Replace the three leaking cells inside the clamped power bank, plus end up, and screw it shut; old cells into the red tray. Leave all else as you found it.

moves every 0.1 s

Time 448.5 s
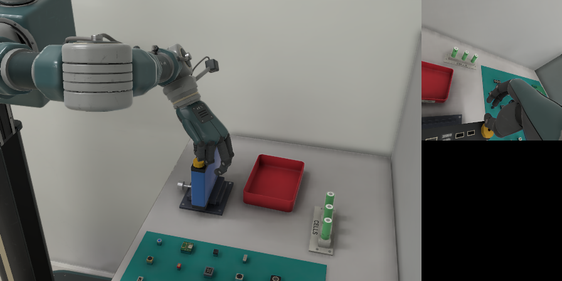C532 R502654468501600500568499426021t518536622i524571625m506572625r490541566l479539559e462576414

R481501505500517501500t501482503
R485501496500517501500t497484502
R491501488500517500500t495489501
R496501483500516500500t495497500
R500500482500516501500t495502500
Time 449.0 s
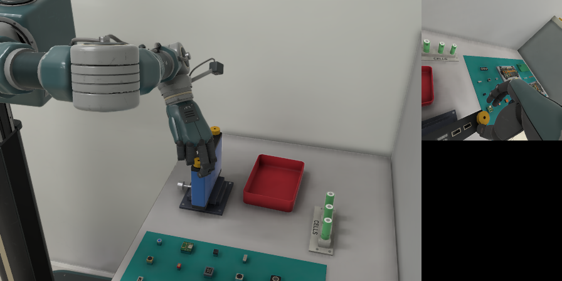C532 R496655466501600500542500409046t518511625i524571625m506572625r490541566l479539559e464579415

R503500483499517501500t495508499e497500496
R508500485499517500500t499514499e499498499
R513500490500517499500t504516499e502496504
R516499504500517500500t508513500e510497515
R514499519499517500500t506506500e517496527
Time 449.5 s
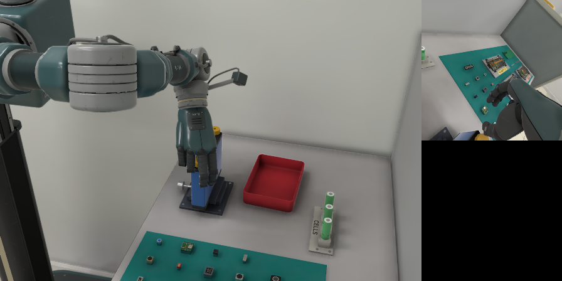C532 R500655459500600501512501401034t513523624i524571625m506572625r490541566l479539559e464578416

R505499527499516500500t502500501e517491531
R497499526500516500500t501497501e513489528
R490499518500513500500t500497500e508490521
R486501514500509501500e503480520
R483502512500507502500e496444546
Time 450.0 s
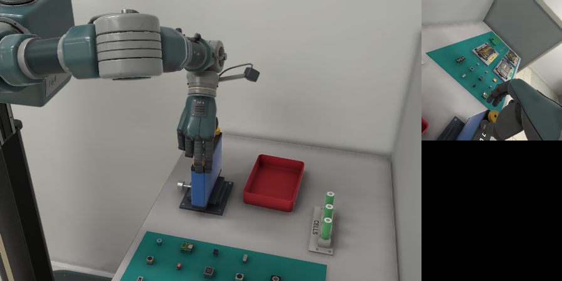C532 R499655470500600500487500401035t515522624i524571625m506572625r490541566l479539559e471572430

R488499506500508500500e489432555
R495497499500506498500e490462530
Re497493503
hold
hold
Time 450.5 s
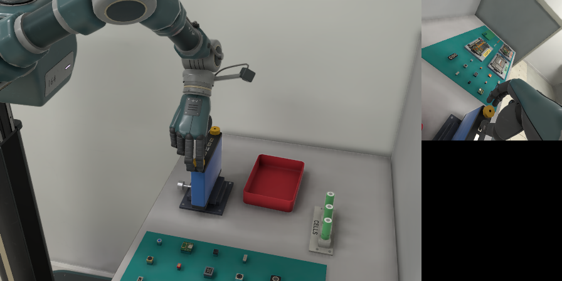C532 R496655471501600500479500402035t515522624i524571625m506572625r490541566l479539559e467554444

hold
hold
hold
Rt500501500i500499500m500498500
Rt500507500i500493500m500492500
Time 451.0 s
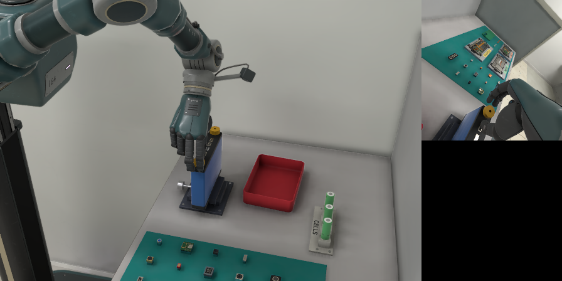C532 R496655471501600500479500402034t516523624i524571625m506571625r490541566l479539559e468554444

Rt500503500i500497500m500497500
Rt500508499i499497500m500497499r500500499l500500499
R499500501t499501500i500498500m500497500r499500500l500501500
Rt499503500i500496500m500495500
Rr500500501l500500501
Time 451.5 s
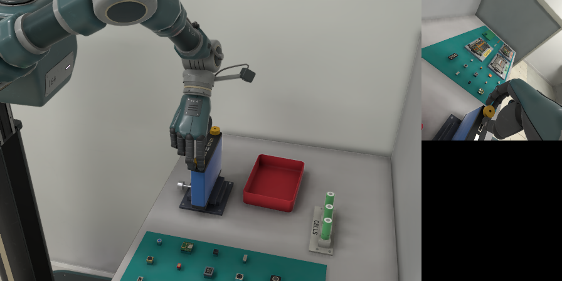C532 R496655471501600500479500402021t515529624i524565625m506564625r490541566l479540559e468554444

Rt500503500i500496500m500497500
Rt501500500i499500500m500499500
Rt501509498i499496499m500495498r500500498l500500499
Rt502517495i498493498m499492497r500500497l501500497
Rt502521493i499490497m499490496
R499500501499499500500r500500497l501501497
R499500501499489500500t502520493i499488497m500489496r500500497l501500497e501509489
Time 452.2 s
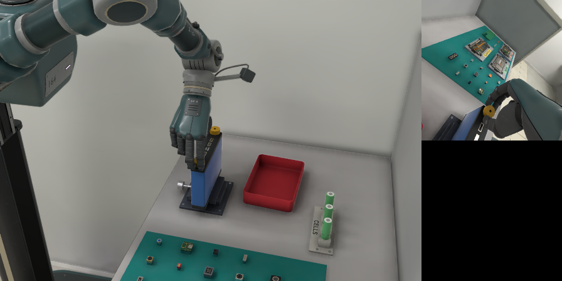C532 R496655471501600500480500402017t515531624i524563625m506562625r490540563l479539557e468554444

R500500501500476500500r500500497e502519474
R500500501501463500500i498488496r500500497l500500498e499521465
R500500501500454500500i498490496r500500497l500500498
R500500502500450499500t501518494i498491497m500492496l500500498
R500500502500449499500t501517495i498493498m500493497r500501497l500501498
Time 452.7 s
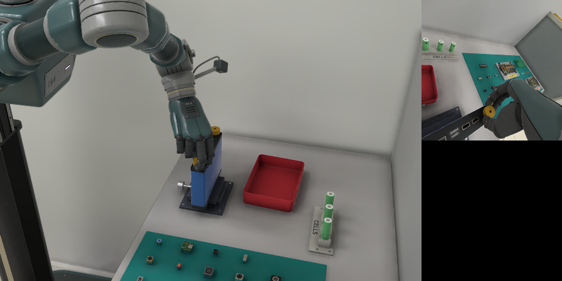C532 R496655471500600500547500412016t515531624i524562625m506561625r490540559l479539553e465559430

R500499502500449499500t501516495e479504462
R499499502500450499500e474515450
R499499501500450499500r499501499l500501499e468522445
R499498501500449499500e462526445
R499497501499449499500
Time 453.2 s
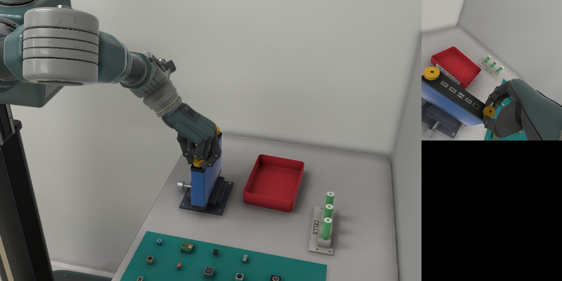C532 R496655471500600500599500486017t514531624i524563625m506562625r490542556l478541551e450566405

R499497501499450499500t502515496r500502499
R499498501500457499500e470506477
R499498501500466500500e479512482
R500499500500480500500
Rt501514495m500493497l500501500
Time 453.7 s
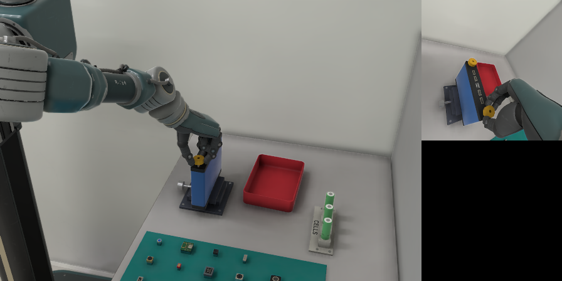C532 R495654471500600500585500552017t515531624i524563625m506562625r490543556l478541551e437570394

R499500502t500514496i499493498
R498500502500500500500t500513496m500494498
R498499501t500514496
R499494501t501513497e495503495
R500487503t501512497e495505495
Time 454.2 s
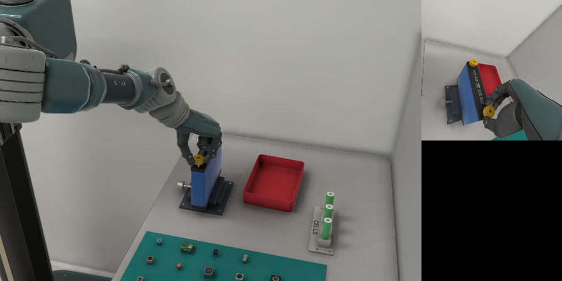C532 R495653471501600500585500553017t514531624i524563625m506562626r490543556l478542551e436571393

R500482512500501500500t501511497i499494498m500494497e503500503
R501481525500503500500e514491512
R503484539500504500500t501511497m500495498e528488523
R505490549500505500500e538489532
R505495553500505499500t501511497e541493537
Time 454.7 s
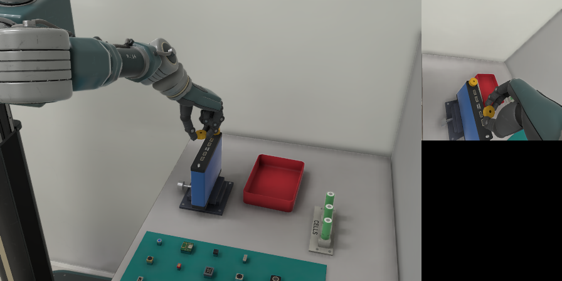C532 R497645486500600500588500548017t514531624i524563625m506562625r490543556l478542551e447567402

R505498553500506499500e540496542
R505503552500506500500e539500546
R504508551501505500500e536505547
R504517548501505499500e533512546
R504525544500505499500
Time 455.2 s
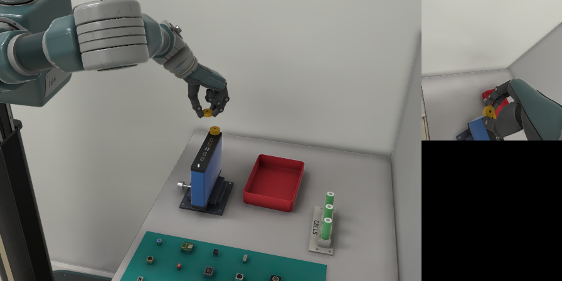C532 R500648513501600500592499539017t514531624i524563625m506562625r490543556l478542551e467568427

R503535535500504499500
R502543525
R501549513501501500500
R500550506500501500500e510549507
R499548502e506551501
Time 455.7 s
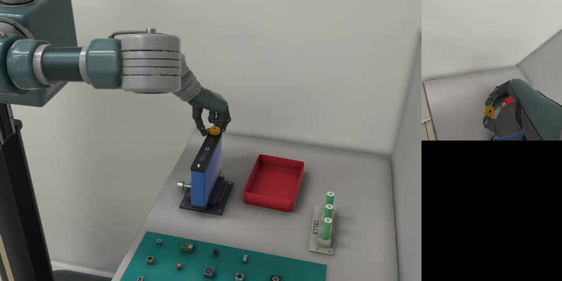C532 R502671524501600500594499535017t514531624i524563625m506562625r490543556l478542551e478588440

R499545501e501553497
R499536500e498541496
R499526500
R500515501
R499511502e497517497
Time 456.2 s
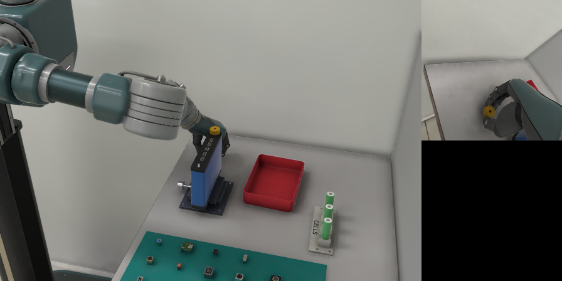C532 R501689524501600500594499535017t514531624i524563625m506562625r490543556l478542551e477606440

R500505501e497513496
Re499504498
hold
hold
R499501501t501508498i499496499m500496499
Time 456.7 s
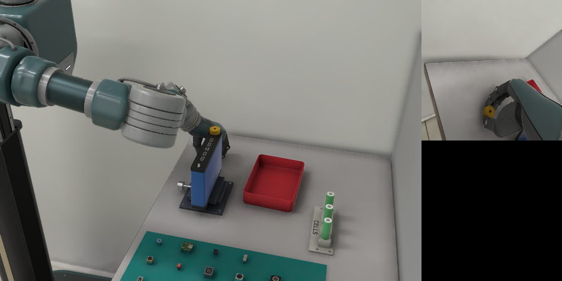C532 R502690525502600500594498535017t515530624i524563625m506562625r490543556l478542551e477609439

Rt501503499i500498499m500498499
Rt500499500i500501500m500501500
R499501500t500499500i500501500m500501500
Rt500498500i500502500m500502500
R499500500t500497500i500502500m500502500
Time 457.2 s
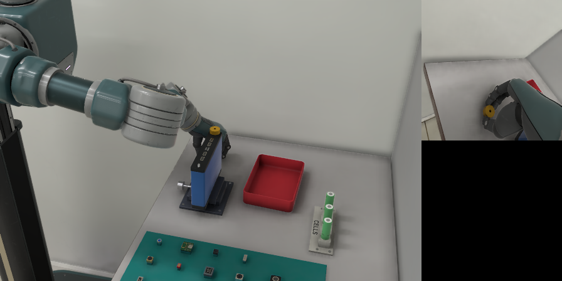C532 R502690525502600500594498535021t515529624i524565625m506564626r490543556l478542551e477609439

R499493500t500494500i500505500m500506500r500499501l500500501
R499484501500502500500t500490500i500507500m500509499r500498504l501498503
R499470501500510499500t500493500m500507499r500499503l501497504e503483503
R499458501500520500500t500497500m500503500r500498506l500499503e505479510
R499450501500532500500i499501500r500499504l500499502e506482517
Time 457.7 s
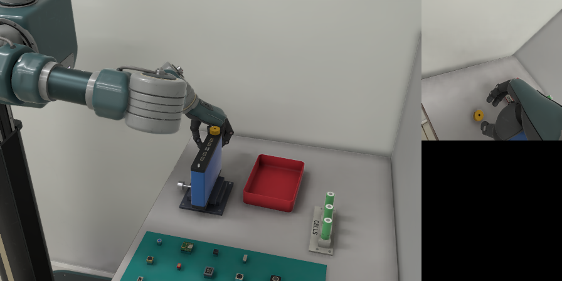C532 R502675524502600500599498515037t515521624i524572625m506573625r490541561l478540555e478603440

R498446500500542500500r500500504l500500502e507485528
R499444499499547501500r500500502e508483534
R500446496499547501500r500500502l501500502
R501453485499547501500r500500502
R503463473500547501500r500500502l500500502e500468511
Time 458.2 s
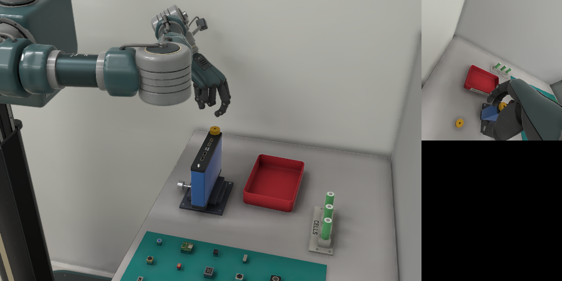C532 R502648520501600499577499436037t515521624i523573625m506572625r490541565l479540557e481595454

R505483464500547501500l500500502e498465502
R506500462500546501500r500499501e496470495
R505511471500538501500e498487499
R503510484500528500500e500498502
R500508494500515500500e501504503
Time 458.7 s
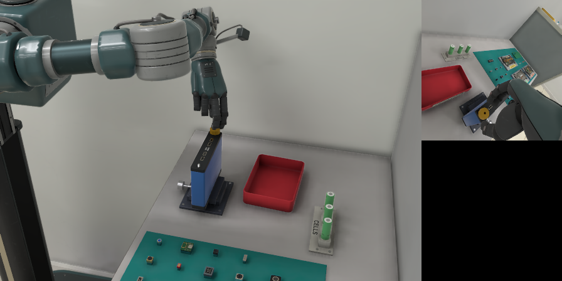C532 R505649505500600500520500402037t515521624i523573625m506572625r490540566l479539559e480584453

R499503499
hold
hold
R499505501
R499510501
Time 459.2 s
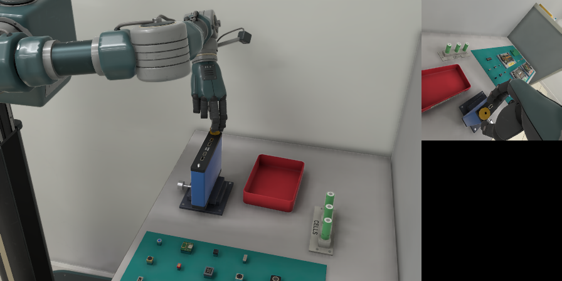C532 R505651505500600500518500402037t515521624i523573625m506572625r490540566l479539559e480585454

R499511501
R499509501500500500500e501512498
R499508500e501512498
R499506500e501508501
hold
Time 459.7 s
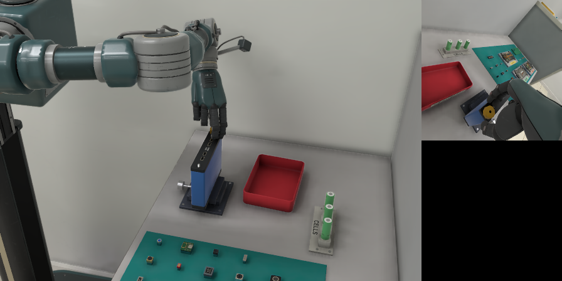C532 R505655505500600500518500402037t515521624i523573625m506572625r490540566l479539559e481589453

R499501501
R499501501
hold
Rt500502500i500498500m500497500
R499500501t500508500i500492500m500492500
R499498501t500503500i500496500m500497500
Rt501506499i500497499m500498499r500500499
R499499501500498500500t501514497i499494499m500494498r500500497l500500498
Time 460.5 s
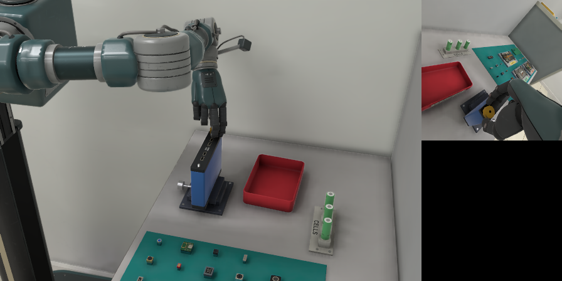C532 R505655505500600500518500402027t515526624i523567625m506568625r490540566l479539559e481589453

R499500501500488500500t502522493i499490497m499489496l501500497e499490498
R499500501500475500500t500496501i501498501m500497501r500500501l500500501
R499499501500462500500t499499500i501501500m500500501
R500499501500454500500t500508498i500497499m500496499r500501500l501500500e493484476
R500500501500450499500t501518494i499492497m500492496r500500497l501500497
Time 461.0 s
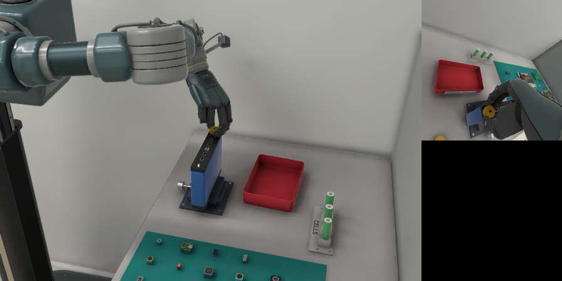C532 R505655505500600500565500424019t516530623i524564624m506564625r490540565l479539559e479583447

R499499501500450499500t502519494m500492496e488487463
R499499501500450500500t501519494i499493498m500491497r500500497l500500498
R500499501500450500500r500500497l500500498e482492457
R500499501501450500500l500500498
R500499501501451500500r500500497l500501498e478496459
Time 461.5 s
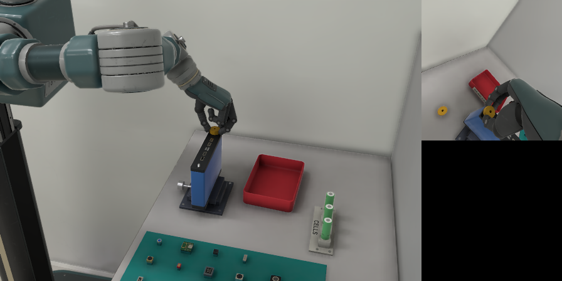C532 R504655505499600499600501507016t516532623i524562624m506563625r490540561l479540555e470578426

R500499501501458499500l500501498
R500499501501467499500
R501499502500481500500i499493498r500501498l500501498
R501499502500494500500
hold
